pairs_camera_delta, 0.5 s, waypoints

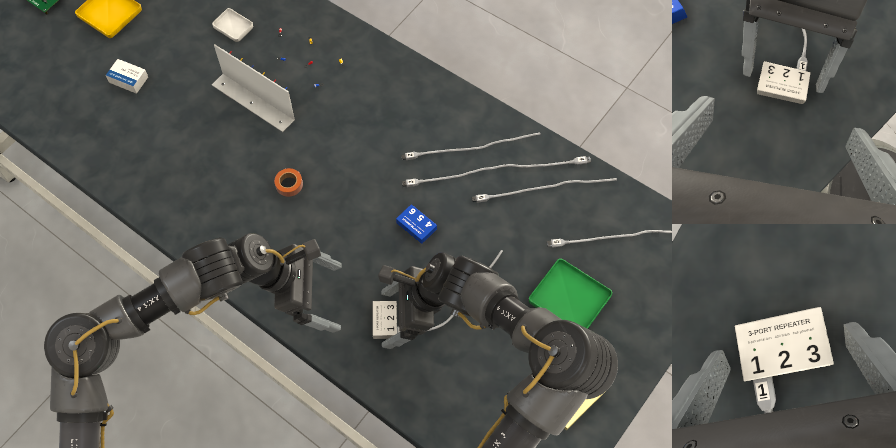R 101 176 1761, -46 40 79, 2 -89 46, 95. L -6 129 1676, 70 34 63, -1 89 -46, 110. Camera 1671, -8 -46 -89

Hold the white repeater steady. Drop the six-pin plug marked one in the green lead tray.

R: position x=+32 y=-10 z=-52 rotation rx=-0.2 ry=+6.5 rz=-3.3 grip=-31 | L: position x=+32 y=+14 z=+26
